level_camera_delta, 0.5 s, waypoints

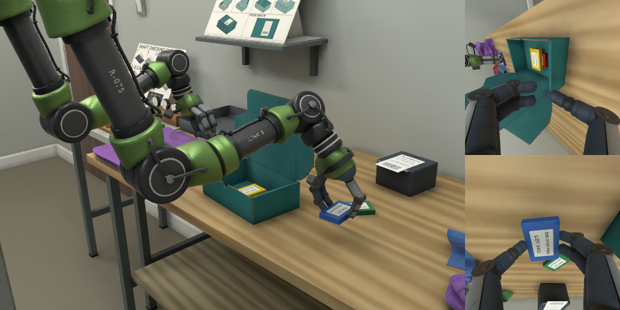R 218 497 969, 14 98 17, -73 -1 69, 47, tips 0 -32 145, 12 32 147, -12 32 147. L -80 430 1307, 53 68 -51, -27 70 66, 16, tips 0 17 129, 12 -16 130, -12 -16 130. Base. Camera 575, -1 35 94, 100 4 0

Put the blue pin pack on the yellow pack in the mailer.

R367463644507513506485t500511498i500491499m500491498 L500500500500500500501t500500500i500500500m500500500 B500500500
